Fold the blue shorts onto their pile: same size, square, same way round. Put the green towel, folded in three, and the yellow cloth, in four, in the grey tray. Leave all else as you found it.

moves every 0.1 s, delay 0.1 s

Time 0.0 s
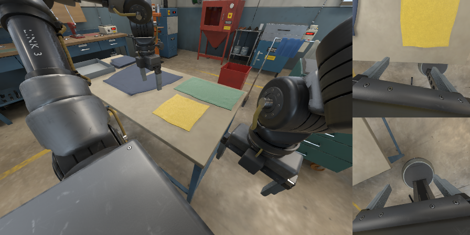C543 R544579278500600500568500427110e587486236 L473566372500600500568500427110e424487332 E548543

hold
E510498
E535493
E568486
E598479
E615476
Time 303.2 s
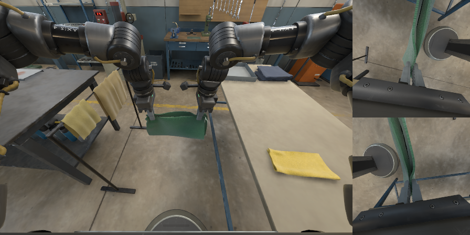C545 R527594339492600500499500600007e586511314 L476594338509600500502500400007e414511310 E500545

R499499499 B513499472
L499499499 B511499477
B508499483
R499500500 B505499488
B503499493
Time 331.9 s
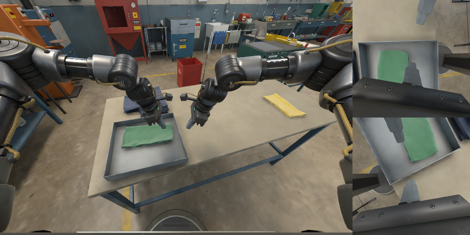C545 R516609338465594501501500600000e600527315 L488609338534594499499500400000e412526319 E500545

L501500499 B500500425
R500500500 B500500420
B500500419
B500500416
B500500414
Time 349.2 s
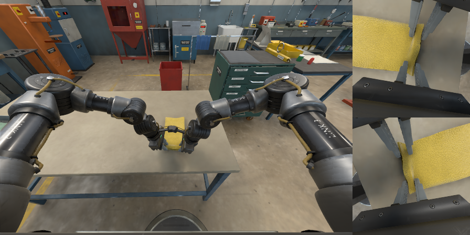C545 R507644331469594515510487599019e585552325 L488644332534594509490513401020e410552321 E500545

hold
R500501502499500500490 L499502502499500500490
R501501503499500500490 L499502503499500500490
R501501504500501500490 L500502504500500500490
R501502503500500500493 L500502504500500501493
R501502502500500500493 L499502503500500501495
R501501502500500500493 L499503502
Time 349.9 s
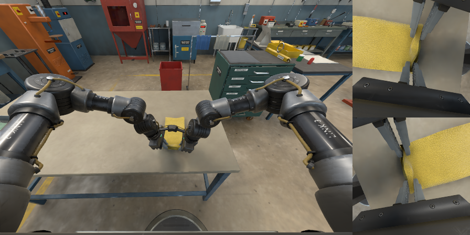C545 R508644332468594515510487599014e585552325 L489644334534594509490513401008e410551321 E500545

R501502501500500499494
R500502501499500499494
R500502501499501500494
R501501501500501500500
hold
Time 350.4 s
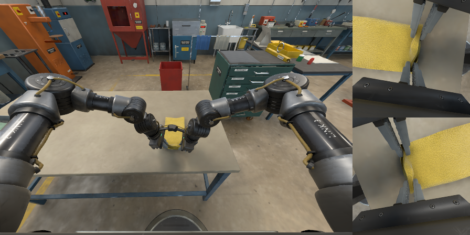C545 R508644332469594515510488599012e585552325 L489644334534594509490513401008e410551321 E500545

hold
hold
R500497501499500500500 L499499501
R501493501 L499494501499499500500
R501486501499500500500e499485499 L499487501498499500500e501487500
R500481500499500500500 L499483500
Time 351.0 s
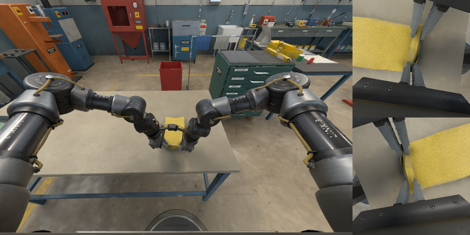C545 R508643332469594515510488599012e585551325 L488643334534594508490512401006e410550321 E500545

R500478499498499500500 L500479499498500501500
R500478499497499500500 L500478499498500501500
R501478501497499500500 L501477500498499501490
R501479501497499500500 L500479500497499500500
R501478501498499500500 L500478500497499500500
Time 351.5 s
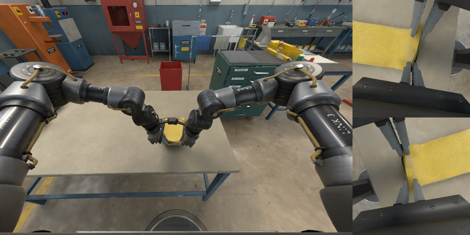C545 R508632332468594510509492599012e587541324 L489632334533594505491509401006e410541320 E500545

R500479501498499500500 L500479500497499500500
R500478502497499500500 L500478501497498501500
R501479504497498500500 L501480503497498501500
R501479505497498500500 L501479504497498500500
R501481505497498500500 L501480504497498500500e501485497
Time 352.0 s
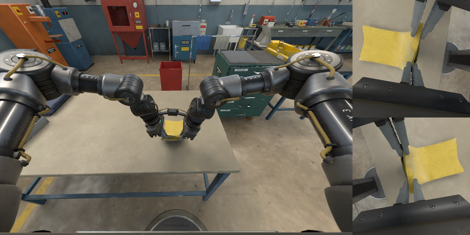C545 R508621333468595505506496600012e588535322 L489621334532595501494503400005e410534319 E500545

R500484504497499500500 L500483503e501486497
R500488503498499500500 L500488502498499500500
R500493502
hold
hold
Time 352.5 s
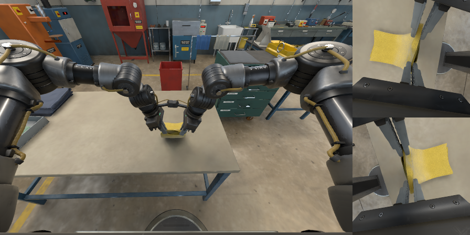C545 R508615335468595501504500600012e589531322 L489615336533594499496500400005e410530318 E500545

hold
hold
R500501503 L499501503
R500503508e498501501 L499503508500499501500
R500506514500499500500e497501501 L499505514
R499508519 L499507518500499500500
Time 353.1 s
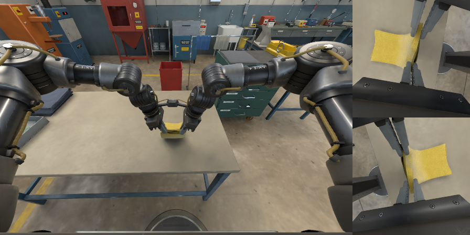C545 R508615336468595501504500600012e588532322 L489616337533595499496500400005e410531318 E500545

R500508521500499500500 L499508519500499500500
R499508520500499500500 L499508520
R500509519 L499510519500499500500
R500511519 L500511518500498500500
R500511519501499500500 L500511518
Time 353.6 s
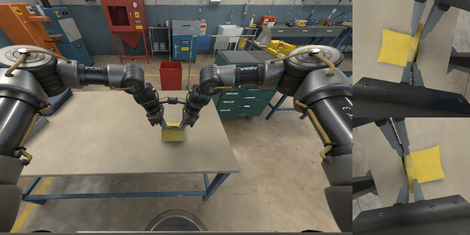C545 R508620347468595500502500600012e584535323 L488620347533595499497500400005e414535320 E500545

R499511519 L499511519
R500511519 L499511518
R500511518500500500500 L499511518500499500500
R500513517500499500500 L499512517
R500514517 L500514517
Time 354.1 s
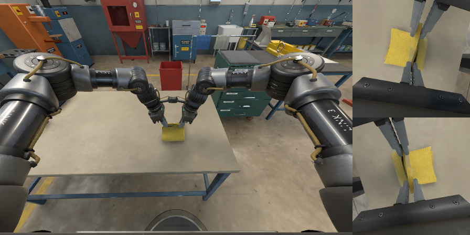C545 R507625355468595500501500600012e581539324 L488625355533595499499500400005e417539322 E500545

R500514517 L500515516501499500500e510507503
R500514516 L500514516
R500511513 L499511512
R500508510 L499508509
R500504505 L500504505
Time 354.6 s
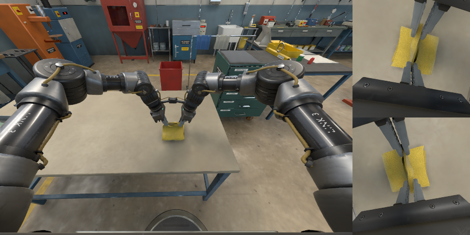C545 R507632363467595500500500600012e575544326 L488632363533595500500500400005e422543323 E500545

hold
L500500500
hold
hold
R500501502 L500501502
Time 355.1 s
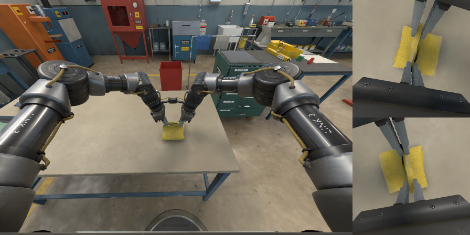C545 R507633365467595500500500600012e574545326 L488633365533595500500500400005e423544324 E500545

R500502504 L500502504
R500504505500501500500 L500504506500501500500
R501505507 L500505507
R501505507500502500500 L500505508500501500500
R500506507 L500506508500501500500
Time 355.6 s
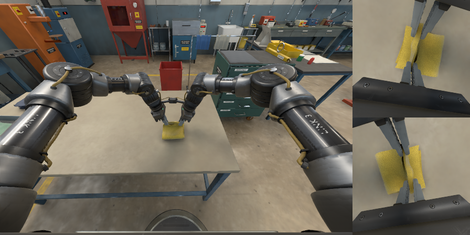C545 R507635367467595501502500600012e573547326 L488635368533594500498500400005e425546324 E500545

R500507506500502500500 L500507507500501500500
R500507506 L500507506500501500500
R500506505 L500506505500501500500
R500504503 L500505504
R501502501500501500500
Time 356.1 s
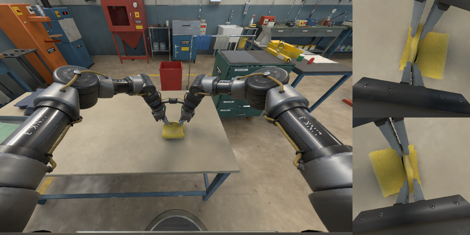C545 R507638370467595501503500600012e570550326 L488638371533594499497500400005e429548325 E500545

hold
hold
R500500500
hold
R500500502500500500528 L500499501500501501536
R500499504 L500499504
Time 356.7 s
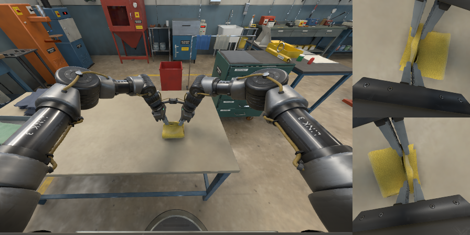C545 R507638370467594501504500600012e570550326 L488638371533594499497500400005e429548325 E500545

R500499506 L500499506500500500500
R500499506 L500500507
R500499506 L500499506
R500499506 L500499506
R500499505 L500499505
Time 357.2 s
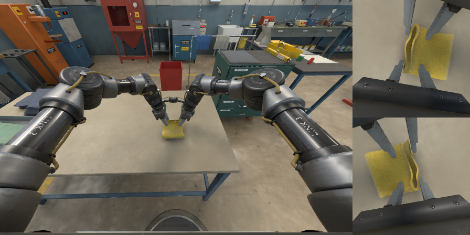C545 R507638373467594501504500600040e568550326 L488638374533594499496500400041e432549325 E500545

L501499503
hold
hold
hold
R500499502
R501499505
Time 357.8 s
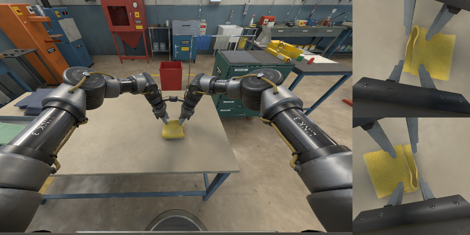C545 R507638374467594501504500600040e567550326 L488638375533595499496500400041e433549325 E500545

R501500507
R500500509
R500500510
R500500511
R501501509
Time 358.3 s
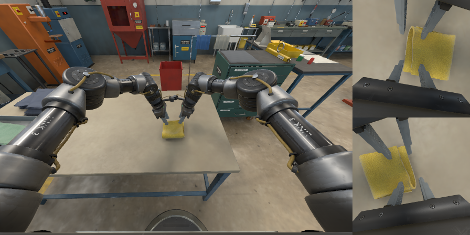C545 R508638378467594501504500600040e562551326 L488638375533594499496500400041e433549325 E500545

R500503507
R501506504
R500508503
R500508501
R500506500
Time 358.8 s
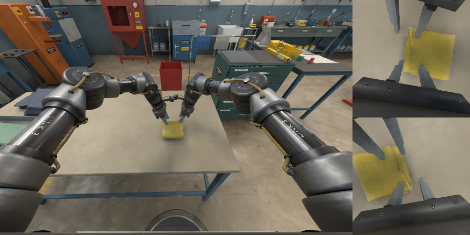C545 R508640381467594501504500600040e559554326 L488638375533595499496500400041e433549325 E500545

R500504500
hold
hold
hold
R500496499500500500535 L500498499500500500535
R500490499 L500494499
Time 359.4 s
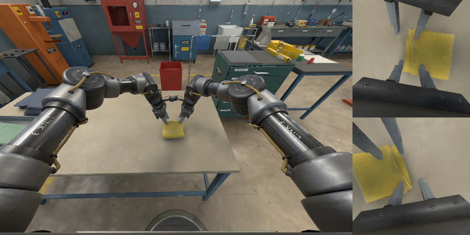C545 R507641381467594501504500600040e559555326 L488638375533594499496500400041e433549325 E500545

R500483498 L500490499
R500480496e509481501 L500488498
R500483491501499500500 L500490493500499500500
R500489484500498500500 L500493488500498500500
R500495479500497500500 L500497484500498500500
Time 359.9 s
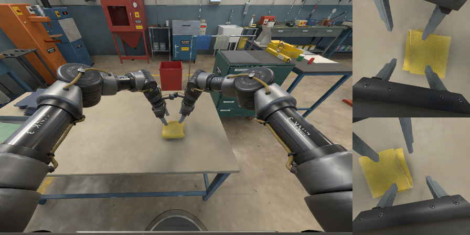C545 R508634378467595501503500600075e565547326 L488633373533595499497500400076e429545324 E500545

R499497478500497500500 L500499483500497500500
R499499477500497500500 L499500482500497500500
R499499477500497500500 L499499482500497500500
R499499476500497500500 L499499482499497500500
R499498477499497500500 L500499482499497500500
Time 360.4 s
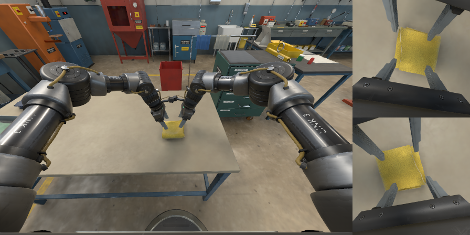C545 R507633367467595500498499600075e573545326 L488633364533595501502501400076e421545323 E500545

R500499481499497500500 L500500485e491496498
R500499485 L500500489500498500500
R500500492500499500500 L500499494
hold
R500500500
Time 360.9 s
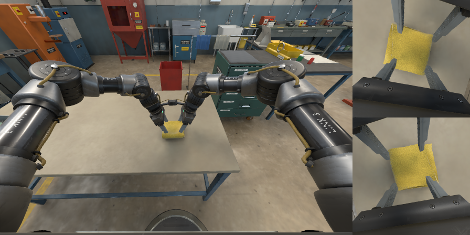C545 R507632360467595499495500600075e577544326 L488632359532595502506500400076e418543323 E500545

hold
hold
R500502500 L500503500
R500505500 L500505500
R500509500 L499509500
R499511500 L499511501500501500500
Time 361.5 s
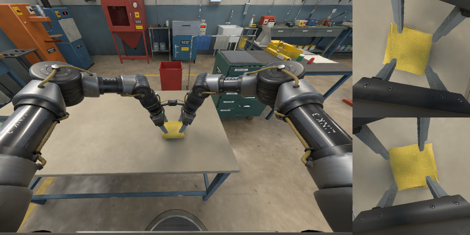C545 R507634360468595498495500600075e576545326 L488634359532595502506500400076e419545323 E500545

R499512500 L499512501
R499512500 L500512501
R500512500 L500512500
R499512500500501500500 L500512499
R499510501 L499510500
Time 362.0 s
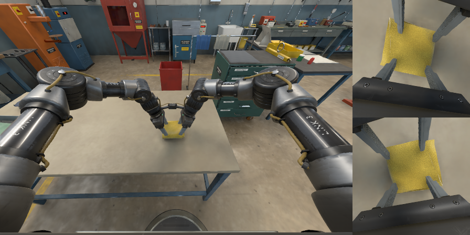C545 R507640360467595498495500600075e575550326 L487640359532595501505500400076e419549323 E500545

R500507500 L499507501
R501505500
hold
L500502500
hold
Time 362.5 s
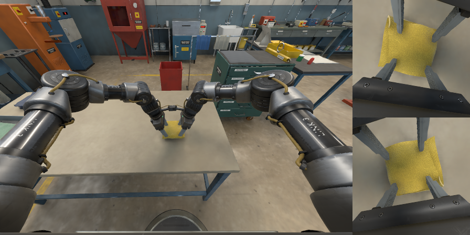C545 R507642361467594499496500600075e575551326 L487642360533594502505500400076e420550324 E500545

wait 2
R500502500500499500490 L500502500500500500490
R500502500500499500490 L499502500500500500490
R501502500500500499490 L499502500500500500490
L500502500500500500490
L500502500500500501490
hold
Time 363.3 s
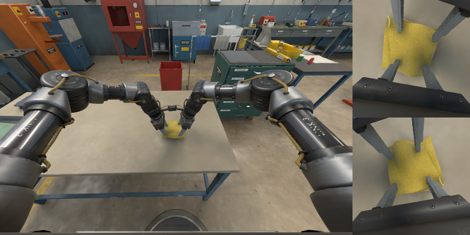C545 R507642361468595499496500600065e575551326 L487642359533594502505501400056e419550324 E500545

R500502499500500500490
R500502499500500500490
R500502499499500500490
hold
L500502500499500500503
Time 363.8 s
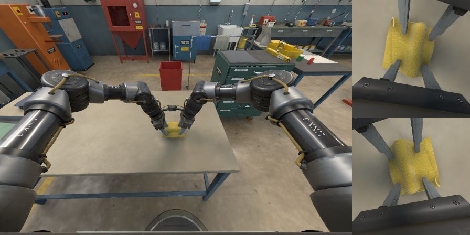C545 R507642361467595499496500600056e575551326 L487642360532595502505501400056e420550324 E500545

hold
hold
L499502500500500500497
R501502500500499500503
Re499496500
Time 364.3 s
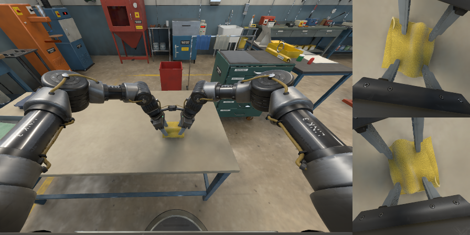C545 R507642361467594499496500600058e575551326 L487642360533594502505500400057e419550324 E500545

L500502500
R500502500500500499497
hold
hold
L500501500500500500503
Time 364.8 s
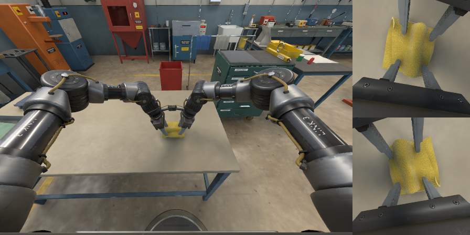C545 R507642360468595499495500600056e574549326 L487642360533595502505500400056e419550324 E500545

hold
hold
L500502500
R501502500500500500503 L500502500499500500497
hold
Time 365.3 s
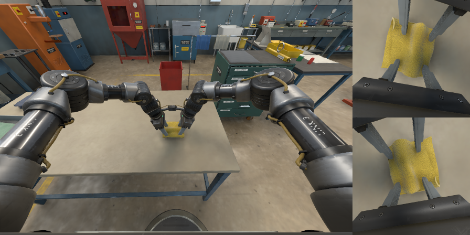C545 R507642360468595499495499600056e574549326 L487642360533594502505500400058e419550324 E500545

hold
R500502500499500500497
R500502500499500500490 L500502500500501501490
R500502500500500500490 L500502500500501501490
R501502500500500500490 L500502500500500500494
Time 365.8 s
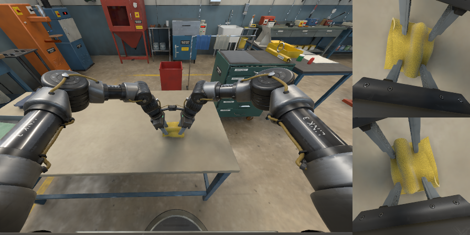C545 R507642360467594499495500600049e575549326 L487642360532595501504500400047e420550324 E500545

R501502500500500500490
hold
hold
hold
hold
hold
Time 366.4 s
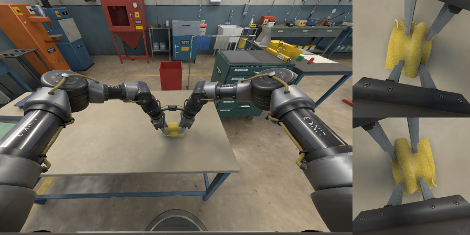C545 R507642360467594499495500600040e575550326 L487642360533594502505500400042e419550324 E500545

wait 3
R500502500500500499496 L499502500500500500496
hold
R500502500500500500496
R501502500499500500496 L500502500500500501496
hold
R501502501500500499496 L500501500499500500496
